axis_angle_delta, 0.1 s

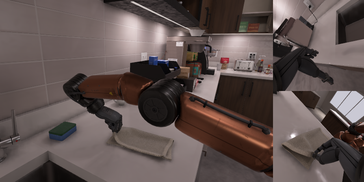R 334 -606 54, -12 -20 -97, -88 48 1, 0, tips 14 34 103, 14 47 104, 6 38 52, -8 36 47. L 537 51 120, 0 0 -100, -100 0 0, 81, tips 13 10 103, 18 -89 104, 3 -89 105, -11 -90 102. Camera 417 -61 372, -28 -92 -28, -96 28 3

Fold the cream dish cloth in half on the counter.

right position: 0.3 0.7 -1.6; rotation: 0.74 -0.67 0.00 1.8; thumb: 0.5 3.4 -2.2; index: 0.8 -3.5 -2.5; middle: 0.0 0.0 0.0; ring: 0.0 -0.1 0.0
left position: 0.0 0.0 0.0
